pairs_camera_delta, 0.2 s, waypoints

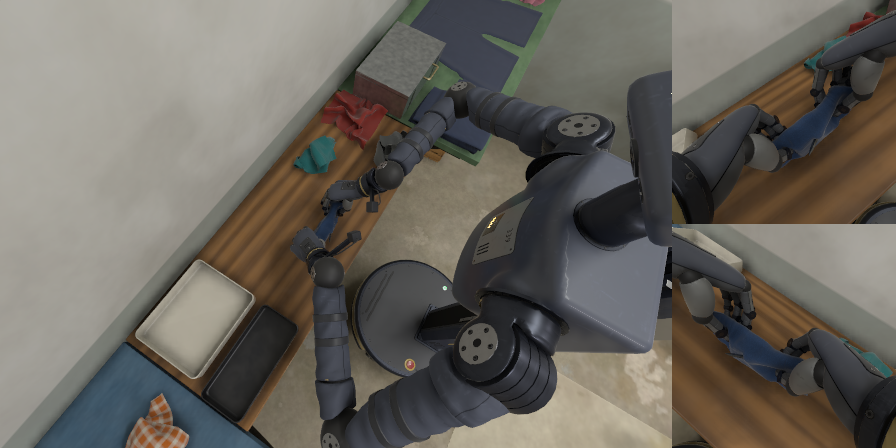R -5 -30 908, -20 60 78, -95 -32 1, 2, tips 16 42 121, 24 60 124, 6 58 123, -11 43 56, -22 42 51. L -59 52 870, 11 14 98, 70 70 -18, 6, tips 16 -40 122, 21 -60 124, 4 -62 125, -12 -58 121, -28 -60 109. Base. Camera 876, 7 -38 -92

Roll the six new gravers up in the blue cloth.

R: position x=+0 y=+0 z=+0 grip=-2 thumb thumb_x=+1 thumb_y=+4 thumb_z=-2 index index_x=-1 index_y=-3 index_z=-1 middle middle_x=+0 middle_y=-2 middle_z=-1 ring ring_x=+0 ring_y=+0 ring_z=+0 little little_x=+0 little_y=-1 little_z=+0 | L: position x=+0 y=+0 z=+0 grip=-1 thumb thumb_x=+0 thumb_y=-1 thumb_z=+0 index index_x=+0 index_y=+1 index_z=+0 middle middle_x=+0 middle_y=+0 middle_z=+0 ring ring_x=+0 ring_y=+0 ring_z=+0 little little_x=+0 little_y=+0 little_z=+0 | base forward=+0 left=+0 turn_left=+0.0
